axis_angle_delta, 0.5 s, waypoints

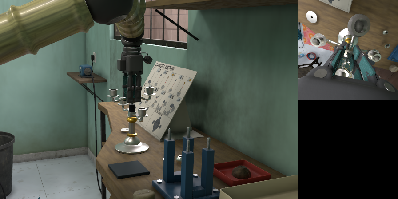R 754 57 1012, 0 0 -100, -3 -100 0, 22. Camera 282 -1122 1259, 41 89 -20, 91 -41 1

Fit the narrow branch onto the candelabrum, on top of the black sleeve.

position: 0.0 0.0 -0.9; rotation: 0.54 -0.83 -0.09 0.1; gripper: 3.9
